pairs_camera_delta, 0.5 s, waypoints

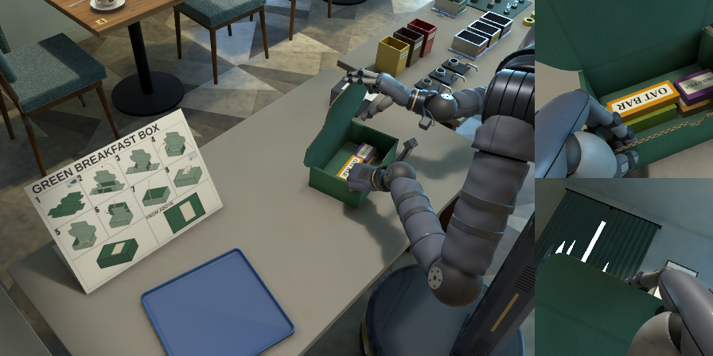R 239 -213 1336, -81 22 55, -47 -80 -37, 96, tips 16 -12 123, 24 111 122, 7 106 125, -10 40 66, -21 39 60. L 272 17 1372, 23 38 90, 83 40 -38, 0, tips 15 -38 124, 24 -51 125, 5 -51 124, -10 -41 63, -21 -40 56. Base. Camera 1071, 0 -69 -72

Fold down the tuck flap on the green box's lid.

R: position x=+22 y=+36 z=+21 rotation rx=-0.1 ry=+0.4 rz=-0.4 grip=-1 thumb thumb_x=+0 thumb_y=+0 thumb_z=+0 index index_x=-2 index_y=-13 index_z=+5 middle middle_x=+0 middle_y=+0 middle_z=+0 ring ring_x=+0 ring_y=-1 ring_z=+0 little little_x=+0 little_y=+0 little_z=+0 | L: position x=+0 y=+0 z=+1 rotation rx=+0.0 ry=+0.2 rz=-0.2 thumb thumb_x=+2 thumb_y=-20 thumb_z=-8 index index_x=-3 index_y=+12 index_z=-5 middle middle_x=+0 middle_y=+8 middle_z=-4 ring ring_x=+0 ring_y=+0 ring_z=-6 little little_x=+0 little_y=-1 little_z=-4 | base forward=+0 left=+0 turn_left=+0.0
